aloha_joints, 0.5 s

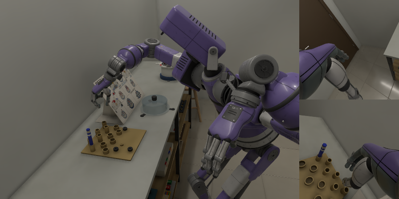R joints -25 115 60 110 75 -62 53, 554 -291 201, -1 0 -100, 100 -7 -1, 26, tips 14 26 124, 24 67 125, 7 67 125, -10 40 66. L joints 138 97 -56 129 90 -108 49, 330 400 340, 0 0 -100, -92 -39 0, 96, tips 15 12 123, 21 -106 124, 4 -106 125, -13 -107 122. Torso joints 370. Base. Camera 610 771 731, -25 -86 -45, -95 31 -7
[2.403, 1.697, -0.981, 2.253, 1.574, -1.890, 0.860, 1.00, 0.015, 0.012, 0.123, 0.021, -0.106, 0.124, 0.004, -0.106, 0.125, -0.013, -0.107, 0.122, -0.443, 2.007, 1.051, 1.918, 1.304, -1.089, 0.925, 0.27, 0.014, 0.026, 0.124, 0.024, 0.067, 0.125, 0.007, 0.067, 0.125, -0.010, 0.040, 0.066, 0.370, 0.000, 0.000, 0.000]

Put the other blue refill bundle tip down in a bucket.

[2.403, 1.697, -0.980, 2.252, 1.575, -1.890, 0.860, 1.00, 0.015, 0.012, 0.123, 0.021, -0.106, 0.124, 0.004, -0.106, 0.125, -0.013, -0.107, 0.122, -0.587, 2.353, 1.077, 1.612, 1.404, -0.916, 0.851, 0.27, 0.014, 0.026, 0.124, 0.024, 0.067, 0.125, 0.007, 0.067, 0.125, -0.010, 0.041, 0.066, 0.369, 0.000, 0.000, 0.000]
